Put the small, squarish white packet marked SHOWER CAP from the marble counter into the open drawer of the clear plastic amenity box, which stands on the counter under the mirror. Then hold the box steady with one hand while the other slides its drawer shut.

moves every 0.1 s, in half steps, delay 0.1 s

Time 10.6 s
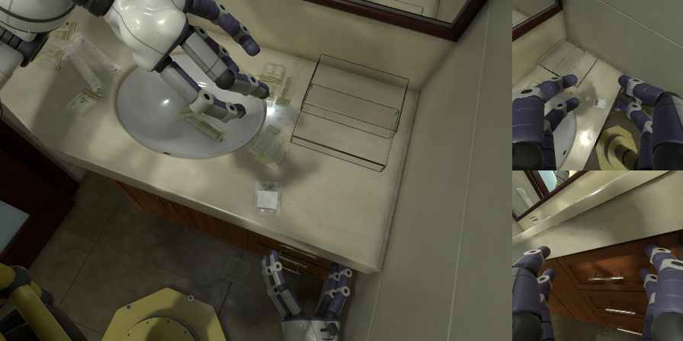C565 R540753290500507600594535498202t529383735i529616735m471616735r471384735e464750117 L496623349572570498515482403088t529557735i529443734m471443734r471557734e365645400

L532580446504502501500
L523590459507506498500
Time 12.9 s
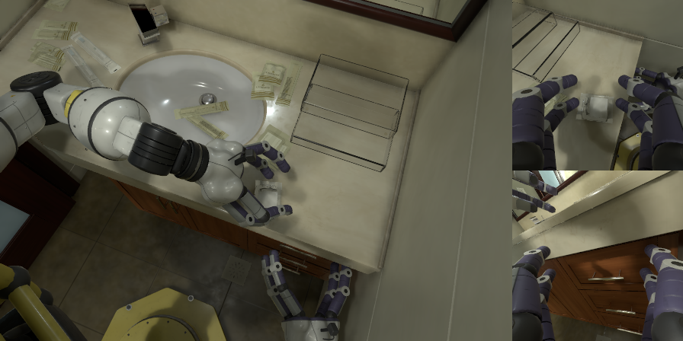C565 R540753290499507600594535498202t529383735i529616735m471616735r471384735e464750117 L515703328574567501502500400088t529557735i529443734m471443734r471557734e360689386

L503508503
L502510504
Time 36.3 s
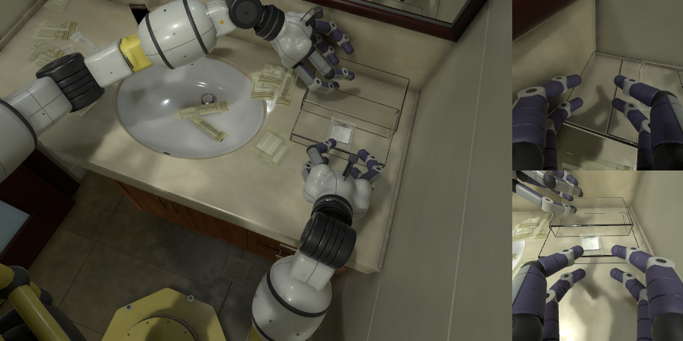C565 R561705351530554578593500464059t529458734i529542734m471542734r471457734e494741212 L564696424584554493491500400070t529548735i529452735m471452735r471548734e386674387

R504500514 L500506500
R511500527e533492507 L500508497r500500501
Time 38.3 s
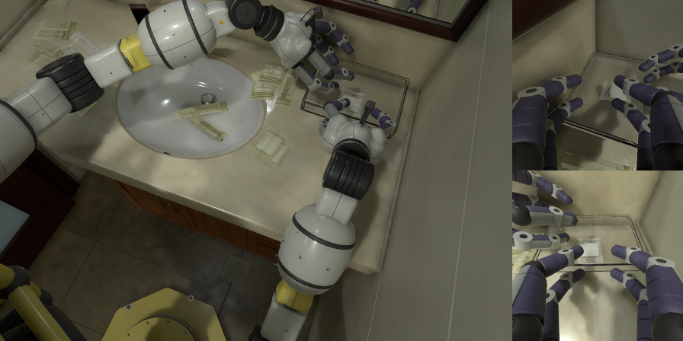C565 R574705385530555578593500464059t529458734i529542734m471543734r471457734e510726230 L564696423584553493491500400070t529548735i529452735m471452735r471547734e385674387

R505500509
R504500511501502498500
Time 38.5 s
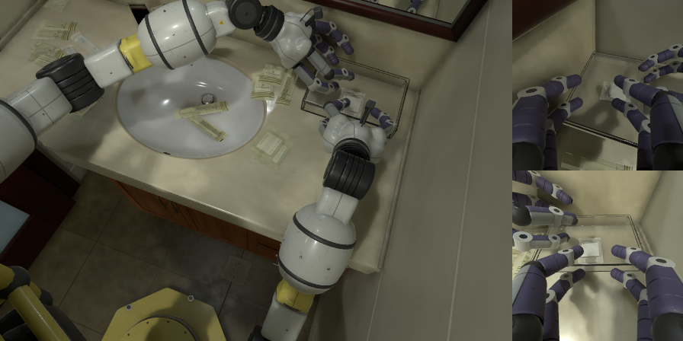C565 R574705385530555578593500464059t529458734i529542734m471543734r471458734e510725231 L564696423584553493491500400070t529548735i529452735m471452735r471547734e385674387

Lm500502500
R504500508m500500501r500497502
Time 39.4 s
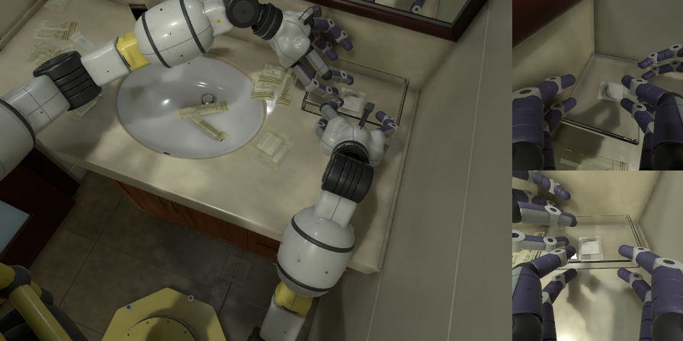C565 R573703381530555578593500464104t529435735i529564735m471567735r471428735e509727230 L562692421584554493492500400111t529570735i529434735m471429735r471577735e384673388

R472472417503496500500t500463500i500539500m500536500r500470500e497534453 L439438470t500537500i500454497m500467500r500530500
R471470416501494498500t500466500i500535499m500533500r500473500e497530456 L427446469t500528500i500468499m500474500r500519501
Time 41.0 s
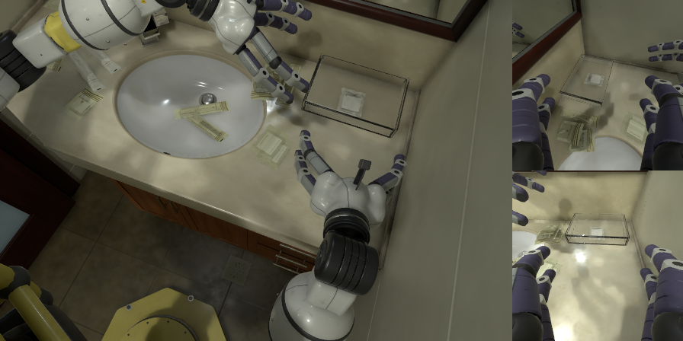C565 R559687343523550583596500473202t529383734i529617734m471617734r471383734e508739209 L527666407584554493491500400202t529617734i529383734m471383735r471617735e349667396

hold
hold
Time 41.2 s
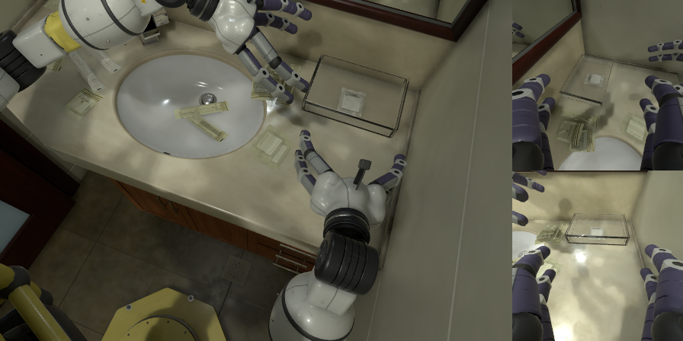C565 R559687343523550583596500473202t529383734i529617734m471617734r471383734e508739209 L527666407584554493491500400202t529617734i529383734m471383735r471617735e349667396

hold
hold
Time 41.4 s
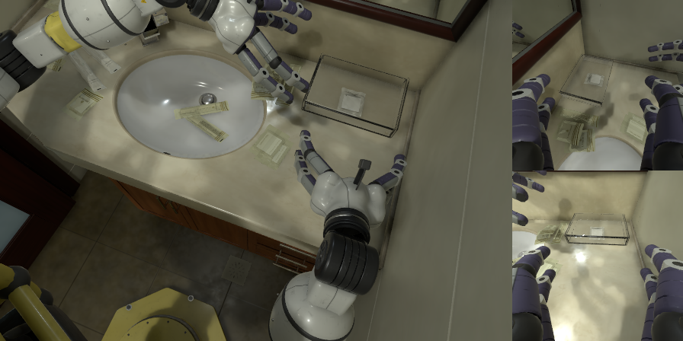C565 R559687343523550583596500473202t529383734i529617734m471617734r471383734e508739209 L527666407584554493491500400202t529617734i529383734m471383735r471617735e349667396

hold
hold
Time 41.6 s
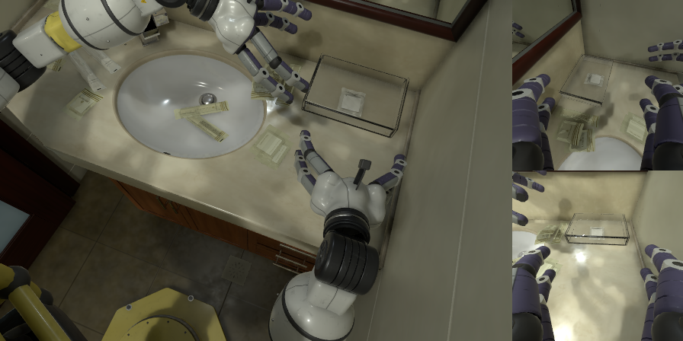C565 R559687343523550583596500473202t529383734i529617734m471617734r471383734e508739209 L527666407584554493491500400202t529617734i529383734m471383735r471617735e349667396

done
